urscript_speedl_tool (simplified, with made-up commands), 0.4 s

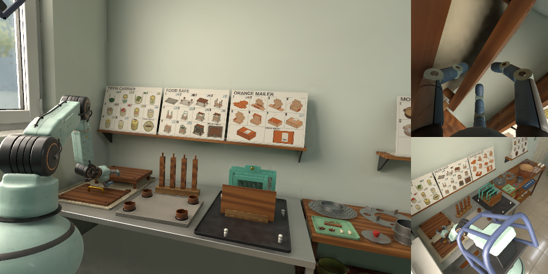R -533 464 1428, 21 41 89, 9 -91 40, 49, tips 0 -33 147, 28 16 147, -28 16 146. Base. Camera 533, 1 14 99, 100 -5 0

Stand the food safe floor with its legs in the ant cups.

speedl(in_tool([0.002, 0.036, 0.107, -0.31, 0.01, 0.00]), a=5)
rq_move(166)
set_thumb([0.000, 0.000, 0.000])
set_index([0.000, 0.000, 0.000])
set_middle([0.000, 0.000, 0.000])
set_base([0.000, 0.000, 0.000])
